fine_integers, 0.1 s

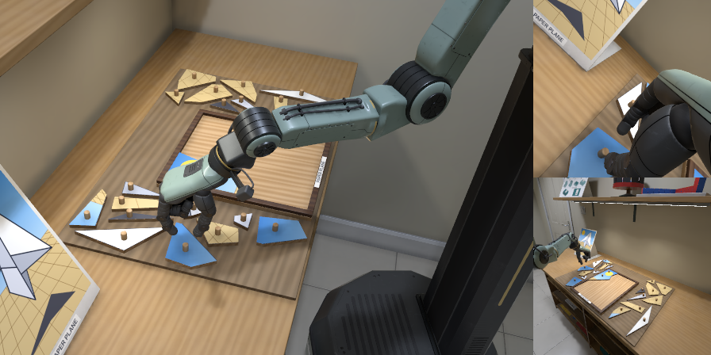R 659 187 81, 0 0 -100, 99 -10 0, 15, tips 19 32 148, 20 80 150, 8 52 89, -14 49 80. Base. Camera 624 994 895, -11 -76 -64, -99 7 8
65919,18743,8062,-23273,-21040,-10,1494,1944,3212,14828,2023,8023,14983,797,5208,8904,-1360,4853,7981,0,0,0

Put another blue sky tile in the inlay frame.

65968,18698,7437,-23266,-21044,-20,1438,1943,3317,14828,2011,7861,14979,790,5222,8931,-1360,4853,7993,-2,0,-2
